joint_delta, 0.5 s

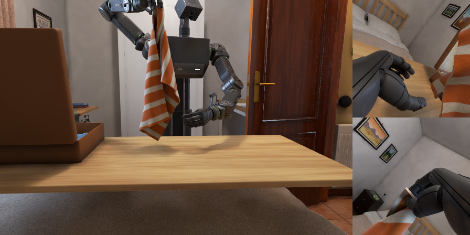R joints 25 137 -13 130 146 4 -11, 466 -287 1371, 67 21 -71, 68 21 71, 0, tips 14 41 100, 17 53 106, 5 51 106, -10 43 103, -23 44 92. L joints 47 0 -67 46 142 -34 -21, 528 -196 939, -42 -89 -18, -90 43 0, 47, tips 12 -10 105, 17 -69 105, 4 -69 105, -11 -69 102, -23 -72 92. Torso joints 794. Base. Camera 1439 -585 1090, -92 35 -15, 36 93 0

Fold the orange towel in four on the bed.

R500500500500500500500500t504525484i499473488m500486493r500500500 L440467535509487596451508t500505500i500497500m500497500r500497500l500496500 B500500500
